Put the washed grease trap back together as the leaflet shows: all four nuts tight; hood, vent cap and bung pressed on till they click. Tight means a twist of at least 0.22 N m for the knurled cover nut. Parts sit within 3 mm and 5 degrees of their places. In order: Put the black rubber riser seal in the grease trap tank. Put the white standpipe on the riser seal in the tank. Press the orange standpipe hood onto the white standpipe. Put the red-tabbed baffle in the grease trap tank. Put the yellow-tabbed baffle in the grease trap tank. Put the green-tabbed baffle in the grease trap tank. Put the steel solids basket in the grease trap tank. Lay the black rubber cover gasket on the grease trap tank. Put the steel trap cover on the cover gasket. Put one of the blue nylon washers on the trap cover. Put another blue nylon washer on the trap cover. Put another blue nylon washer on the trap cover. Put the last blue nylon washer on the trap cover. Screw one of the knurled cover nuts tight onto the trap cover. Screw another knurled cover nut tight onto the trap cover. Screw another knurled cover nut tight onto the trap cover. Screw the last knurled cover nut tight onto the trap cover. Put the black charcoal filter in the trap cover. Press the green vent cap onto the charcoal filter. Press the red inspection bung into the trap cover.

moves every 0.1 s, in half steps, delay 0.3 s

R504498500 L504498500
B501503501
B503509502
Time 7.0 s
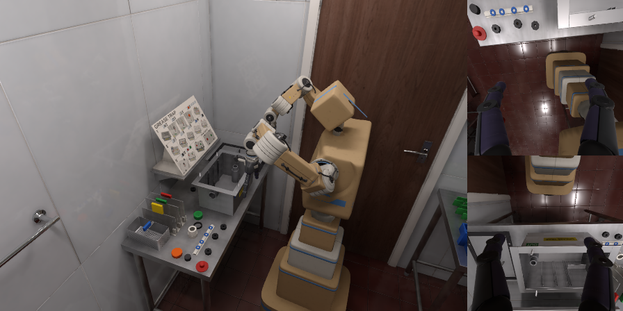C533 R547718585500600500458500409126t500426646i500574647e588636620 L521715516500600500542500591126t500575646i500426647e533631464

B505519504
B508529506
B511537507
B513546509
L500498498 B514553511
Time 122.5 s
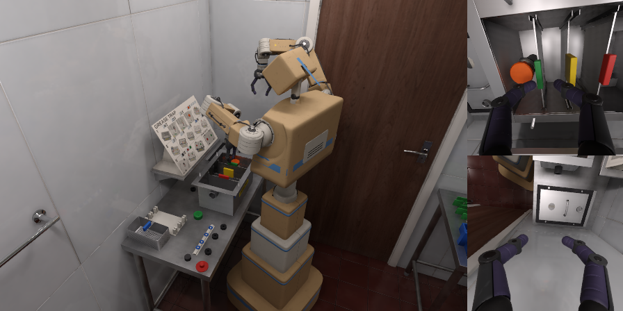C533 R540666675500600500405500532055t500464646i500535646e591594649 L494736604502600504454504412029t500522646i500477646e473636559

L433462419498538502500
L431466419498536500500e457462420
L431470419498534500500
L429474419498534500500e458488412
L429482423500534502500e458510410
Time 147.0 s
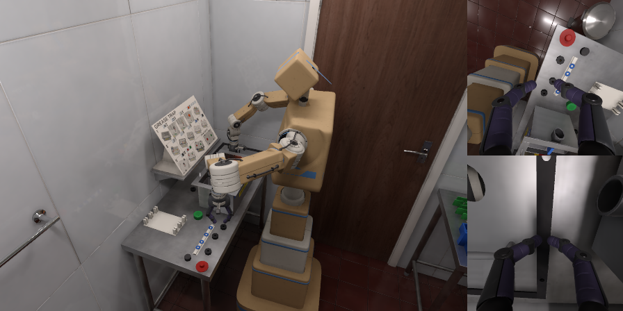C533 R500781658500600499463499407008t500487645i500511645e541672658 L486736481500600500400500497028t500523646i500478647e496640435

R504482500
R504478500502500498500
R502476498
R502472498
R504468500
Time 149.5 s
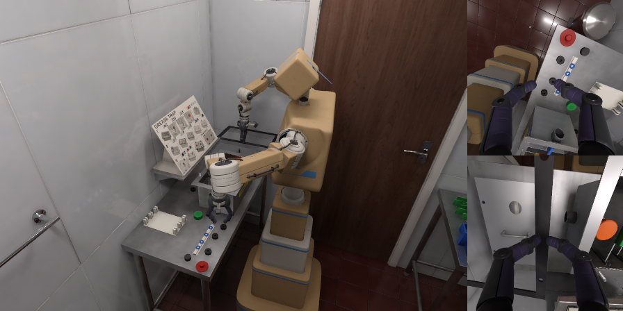C533 R518731651499600500469500405008t500485646i500509644e559639678 L486736481500600500400500497028t500523646i500478647e496640435

R546404458500480496500e521422486
R539408449500472498500e518420478
R533414445502466498500e510428475
R523426442502464498500e497442470
R511438443502462500500e489452467
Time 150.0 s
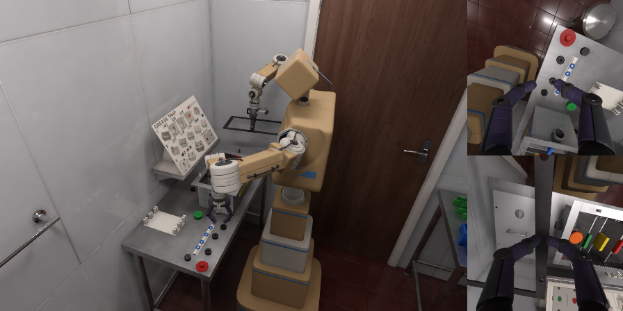C533 R530707642498600501484500401008t500485646i500509644e568620677 L486736481500600500400500497028t500523646i500478647e496640435

R501450442502460500500e481456462
R497458442502462500500e475462462
R493466441502462500500e472466459
R491474443502462500500e468472459
R491480443502462500500e468476459
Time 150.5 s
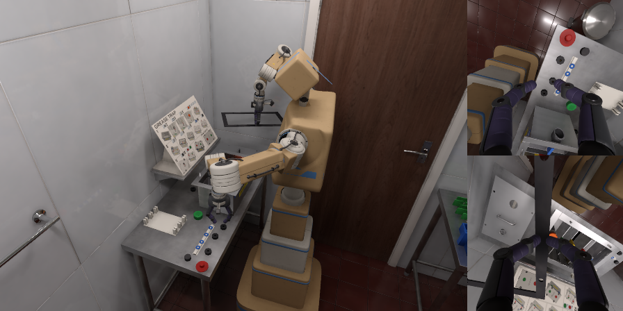C533 R532693627496600502518502402008t500485646i500509644e566607668 L486736481500600500400500497028t500523646i500478647e496640435

R491486441504462502500e464478454
R494494439504462502500e462482452
R494502437504462502500e456488450
R492514435502462502500e449500447
R492524433502462502500e441510444
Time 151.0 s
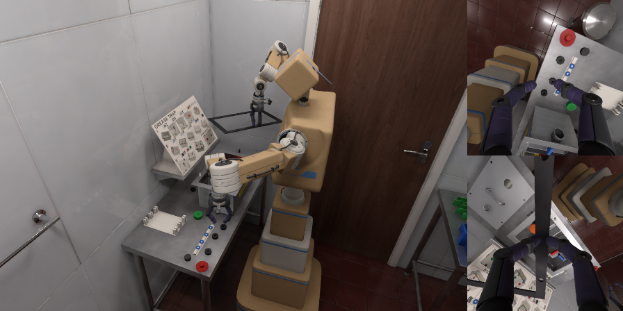C533 R530689612494600503550505414008t500485646i500509644e557601656 L486736481500600500400500497028t500523646i500478647e496640435

R494538431504462502500e438516434
R495550425504462502500
R495562423504464502500
R495570425504464504500
R496578431504464504500
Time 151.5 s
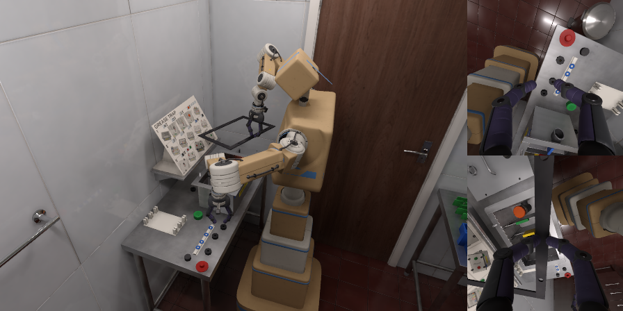C533 R527697593493600504577508437008t500485646i500509644e542603639 L486736481500600500400500497028t500523646i500478647e496640435

R497576445502470502500
R499564466502478502500
R501546484502486504500
R502522496
hold
